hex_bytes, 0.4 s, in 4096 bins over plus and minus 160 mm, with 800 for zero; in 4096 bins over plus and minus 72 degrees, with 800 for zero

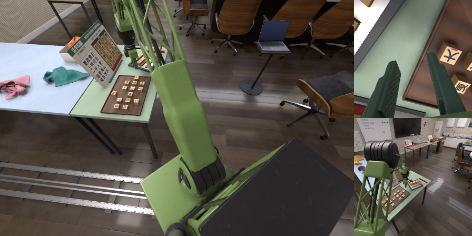R -295 598 858, 0 100 1, 50 1 -87, 37. Base. Camera 669, 0 82 57, 100 0 0

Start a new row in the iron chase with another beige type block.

639BA684E8007FFA8CA4C800800800
